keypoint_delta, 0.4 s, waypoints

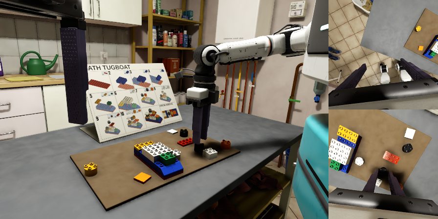R 123 264 641, 0 100 0, 59 0 80, 38. L -135 83 205, 0 100 0, 32 0 95, 128. Base. Camera 318, 1 26 97, 100 -3 0

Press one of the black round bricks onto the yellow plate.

R499503500501501500501501500 L500500500 B500500500
